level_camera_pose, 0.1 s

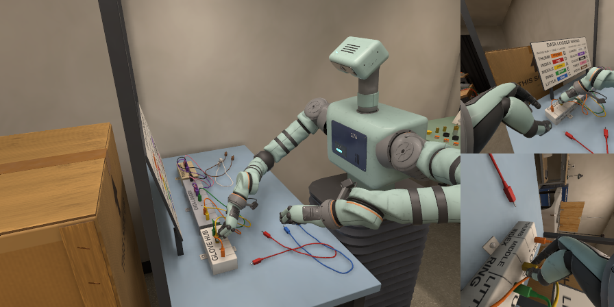R -72 647 805, -66 75 -4, 3 -3 -100, 1, tips 14 30 104, 14 47 106, 6 38 52. L 132 477 644, -19 77 61, 98 21 4, 17, tips 13 -19 104, 12 -60 105, 5 -36 63. Base. Camera 1535, -2 40 92, 100 5 0
R482662451434575496503497400001t500500500i500500500m500500500 L533619411481577561598521504017t500500500i500500500m500500500 B500500500

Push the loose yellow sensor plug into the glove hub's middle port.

R482661451433574496503497400000t501514495i503485493m500500503
